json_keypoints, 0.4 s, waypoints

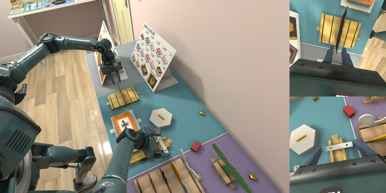R 580 -166 41, 65 -2 -76, -2 -100 0, 107. L 510 250 109, 4 -17 -98, -100 2 -5, 26. Base. Camera 434 -433 711, 22 62 -75, 91 -40 -7
{"right": {"points": [501.7, -164.2, 132.2, 581.0, -102.8, 40.8, 578.3, -229.5, 41.1]}, "left": {"points": [504.8, 271.2, 226.6, 486.6, 250.8, 107.5, 532.8, 249.7, 109.6]}, "base": [0.0, 0.0, 0.000]}

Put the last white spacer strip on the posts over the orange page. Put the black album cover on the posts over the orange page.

{"right": {"points": [507.2, -164.5, 119.5, 586.6, -103.1, 28.2, 583.8, -229.8, 28.5]}, "left": {"points": [505.3, 271.9, 195.1, 487.2, 251.5, 76.0, 533.4, 250.4, 78.2]}, "base": [-0.1, 0.0, 0.000]}
